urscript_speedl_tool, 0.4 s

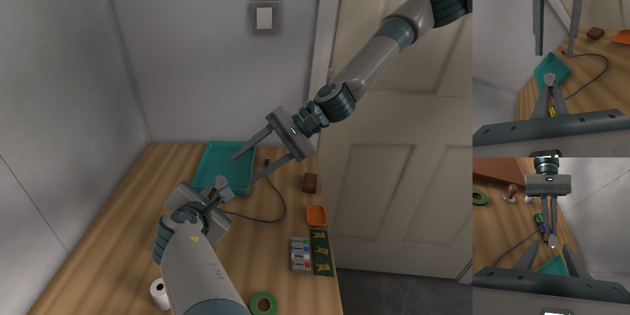R -4 416 520, -81 58 -14, -53 -60 60, 62. L -80 460 490, 10 45 89, 73 57 -37, 12. Camera 587, -3 59 81, 100 5 0

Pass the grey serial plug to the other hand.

speedl(in_tool([-0.018, 0.011, -0.006, 0.01, 0.01, -0.01]), a=5) # right
rq_move(126) # right
speedl(in_tool([-0.018, 0.012, -0.013, 0.56, -0.22, -0.60]), a=5) # left
rq_move(255) # left
